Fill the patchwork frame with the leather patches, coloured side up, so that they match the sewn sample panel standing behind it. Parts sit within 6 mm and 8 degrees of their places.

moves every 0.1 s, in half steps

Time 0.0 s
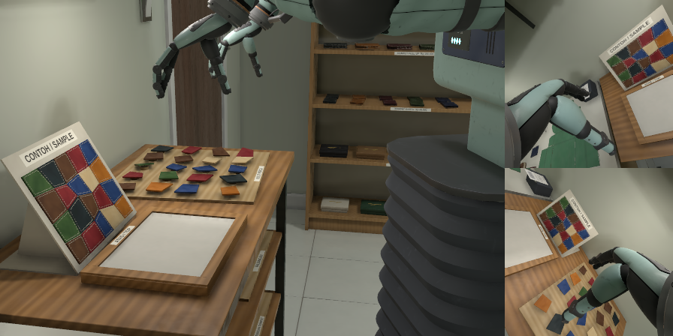C517 R492542568500600500401500485081t513490603i518589604m503590605e568449587 L478533469500600500599500515081t513510603i518411604m503411605e527498402

R503496497 L503496497
Lm500501500
Li498500500m500516499
Li496500500m500537488
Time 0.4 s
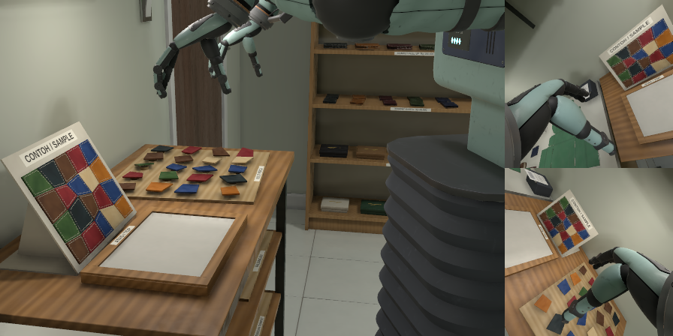C517 R492542568500600500401500485081t513490603i518589604m503590605e568449586 L478533468500600500599500515081t513510603i517411604m503419605e527498402

Li496500500m501548468
Li497500500m502537463
Lm502518471
Lm501505487
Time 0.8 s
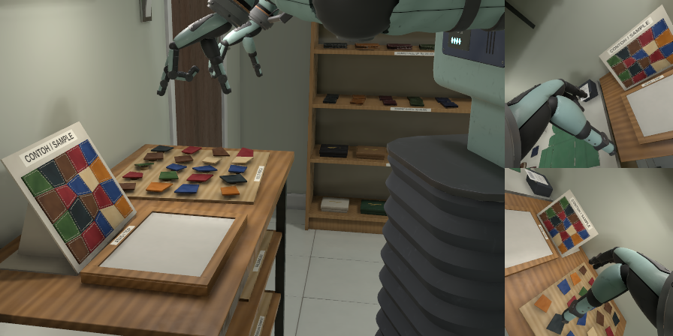C517 R492542568500600500401500485081t513490603i518589604m503590605e568449586 L478533468500600500599500516061t513510603i513411604m505463568e527498402

Lm500502494
Lm500500496
R503502497 L503502497
R503512497e502524509 L502514499e497508500
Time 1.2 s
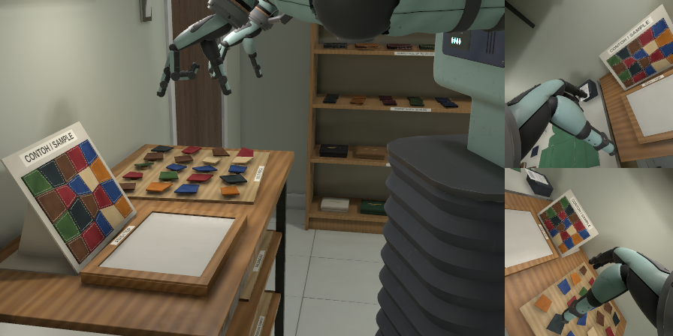C517 R492543568500600500401500484081t513490603i518589604m503590605e568450587 L478534468500600500599500515061t513511603i513411604m505463563e527498402

R503526497e504538507 L502528499e494516499
R503542497e499548506 L502540499e493528498
R500548497e499556511 L502546499e493532498
R503548497e496556511 L502546499e493534498
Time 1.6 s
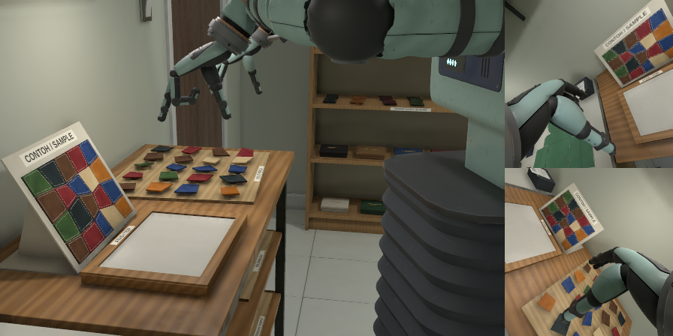C517 R492553568500600500401500485081t513490603i518589604m503590605e568460589 L478545469500600500599500515061t513511603i513411604m505463563e526503401

R503538497e496542501 L503538497e493532498
R503532497e496534495 L503532497e493528498
R505532496e496534495 L503534497e492528499
R505534496e496534495 L503534497e492530499
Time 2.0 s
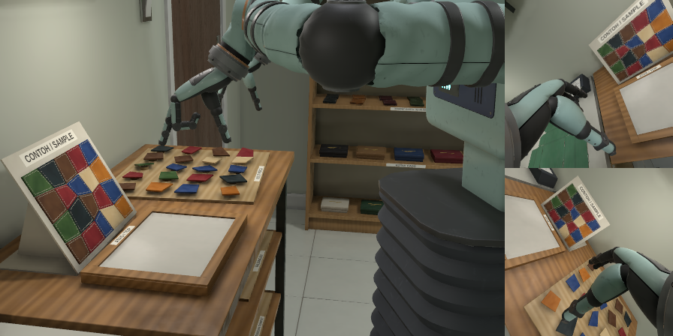C517 R492562568500600500401500485081t513490603i518589604m503590605e567469589 L478554468500600500599500515061t513511603i513411604m505463563e524510400

R503536497e495536497 L503534497e490530498
R502536499e495536497 L502536499e489528499
R503534500e495534494 L502534499e489526499
R504532499e495530491 L504530499e489522499
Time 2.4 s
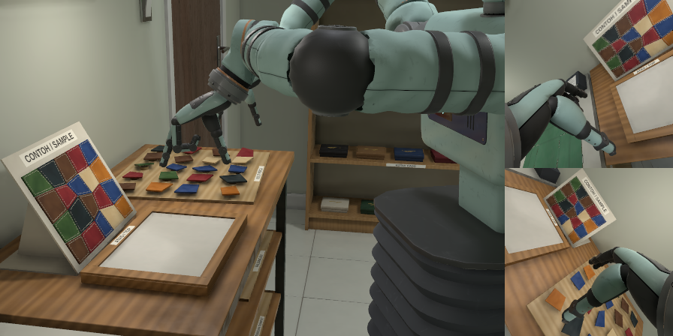C517 R491571568500600500401500485081t513490603i518589604m503590605e567476588 L477563468500600500599500516061t513511603i513411604m505463563e522517399

R505526496e494524484 L504524499e489516499
R506514498e493508472 L506514498e492506499
Re495500481 Le496494501
hold
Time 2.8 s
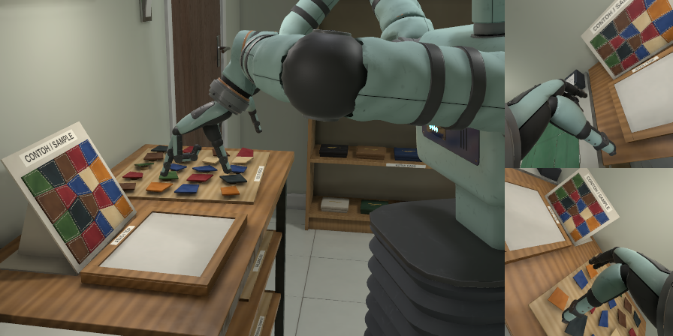C517 R492574568500600500401500485081t513490603i518589604m503590605e566479583 L478565468500600500599500516061t513511603i513411604m505463563e520518399

hold
hold
hold
hold
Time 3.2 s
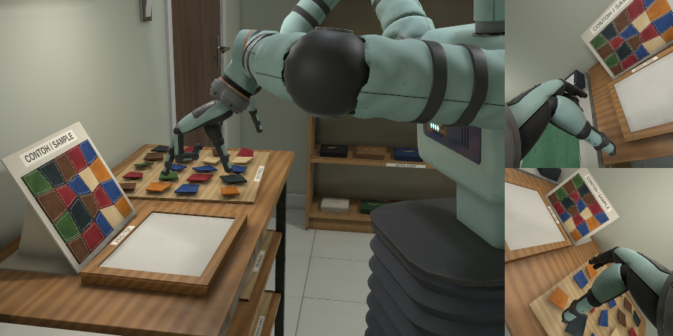C517 R492574568500600500401500485081t513490603i518589604m503590605e566479584 L478565469500600500599500516061t513511603i513411604m505463563e520517399

B500495498
B500486494
B500477490
B499469486
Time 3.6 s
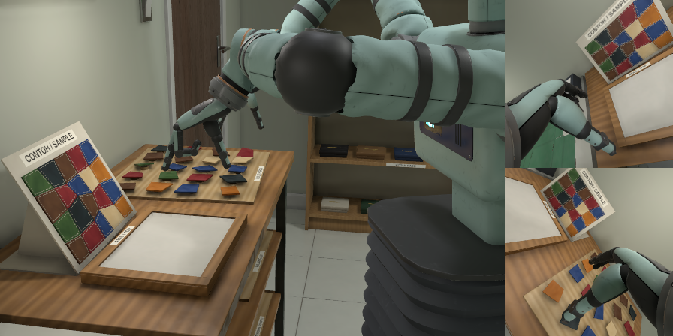C517 R493573576500600501401500487081t513490603i518589604m503590605e567479590 L477565477500600501599500513061t513511603i513411604m505463563e518517406

B499462482
B499455479
B498448477
B498443475
